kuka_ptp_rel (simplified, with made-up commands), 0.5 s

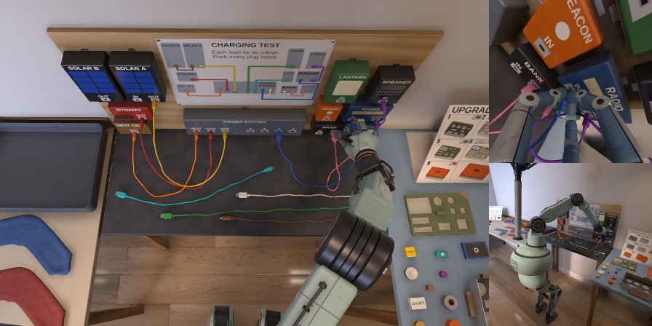R joints 29 46 87 -58 -37 100, 690 -268 936, 89 5 -46, 28 -85 44, 4, tips 0 -15 146, 3 2 144, -10 7 146. Torso joints 263. Base. Camera 178 31 1877, 35 2 -94, 9 -100 1

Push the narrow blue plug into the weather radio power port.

PTP_REL {A1 0.02, A2 0.49, A3 -0.99, A4 -1.12, A5 -0.12, A6 0.88}
GRIP(0.0)
